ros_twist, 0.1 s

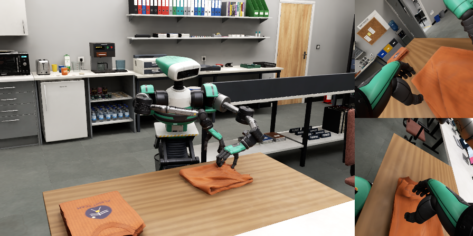R 410 143 136, -1 -18 -98, 9 98 -18, 62, tips 15 8 124, 21 85 125, 4 85 125, -12 86 122, -28 88 109. L 626 156 129, 0 -25 -97, 1 97 -25, 62, tips 15 -8 124, 21 -85 125, 4 -85 125, -13 -86 122, -27 -88 109. Base. Camera 2194 -365 819, -95 16 -26, 16 99 1

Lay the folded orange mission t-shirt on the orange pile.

right_twist: {linear: {x: 0.024, y: -0.038, z: -0.003}, angular: {x: 0.05, y: -0.03, z: -0.48}}
right_gripper: {position: 0.060}
right_thumb: {thumb_x: 0.000, thumb_y: 0.012, thumb_z: 0.000}
right_index: {index_x: 0.000, index_y: -0.012, index_z: 0.000}
right_middle: {middle_x: 0.000, middle_y: -0.012, middle_z: 0.000}
right_ring: {ring_x: 0.000, ring_y: -0.012, ring_z: 0.000}
right_little: {little_x: -0.001, little_y: -0.010, little_z: 0.000}
left_twist: {linear: {x: 0.014, y: -0.019, z: -0.009}, angular: {x: 0.14, y: 0.00, z: 0.09}}
left_gripper: {position: 0.060}
left_thumb: {thumb_x: 0.000, thumb_y: 0.000, thumb_z: 0.000}
left_index: {index_x: 0.000, index_y: 0.012, index_z: 0.000}
left_middle: {middle_x: 0.000, middle_y: 0.012, middle_z: 0.000}
left_ring: {ring_x: 0.000, ring_y: 0.012, ring_z: 0.000}
left_little: {little_x: -0.001, little_y: 0.011, little_z: 0.000}
cmd_vel: {linear: {x: 0.000, y: 0.000}, angular: {z: 0.00}}
